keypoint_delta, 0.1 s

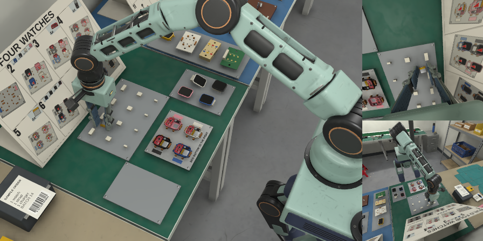R -226 1087 758, 0 100 -1, -93 0 36, 28. Base. Camera 1114, 0 82 57, 100 0 0

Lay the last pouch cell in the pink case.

R500500500488500505512500496 B500500500
